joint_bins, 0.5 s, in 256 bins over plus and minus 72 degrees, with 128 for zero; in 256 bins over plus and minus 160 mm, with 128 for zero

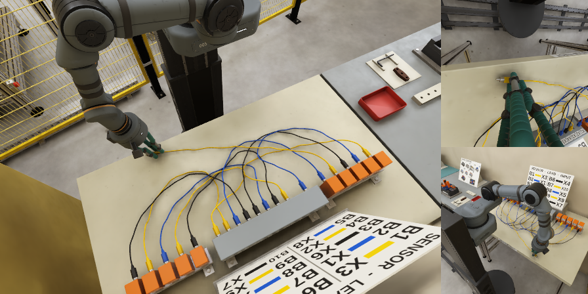R joints 1 86 68 100 5 30 32, 263 -292 880, 8 24 -97, -67 73 12, 19. Torso joints 936. Base. Camera 730 -228 1683, -42 17 -89, 44 90 -4

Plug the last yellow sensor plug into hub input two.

125 127 111 138 121 135 125 20 128 128 128 128
